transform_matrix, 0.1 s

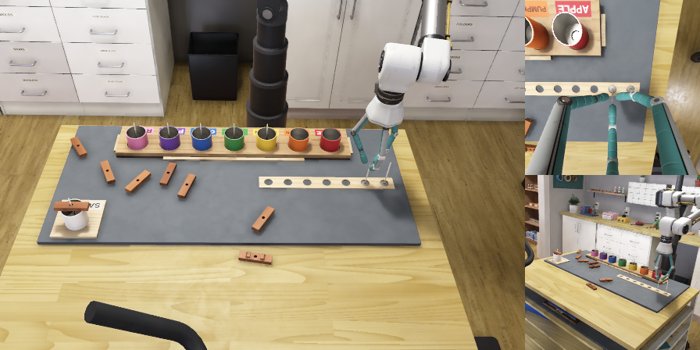R 400 -545 954, 0 0 -100, 97 -24 0, 17, tips 0 -14 200, 13 7 199, -13 8 200. Base. Camera 334 -1473 1818, -15 67 -72, 97 26 3
matrix: 0.236 0.972 -0.003 0.400 0.972 -0.236 -0.003 -0.545 -0.003 -0.003 -1.000 0.954; gripper: 0.017; thumb: 0.000 -0.014 0.200; index: 0.013 0.007 0.199; middle: -0.013 0.008 0.200
base: 0.000 0.000 0.000

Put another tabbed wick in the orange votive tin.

matrix: 0.236 0.972 -0.002 0.400 0.972 -0.236 -0.004 -0.546 -0.005 -0.001 -1.000 0.940; gripper: 0.007; thumb: 0.000 -0.009 0.200; index: 0.009 0.005 0.199; middle: -0.008 0.005 0.200
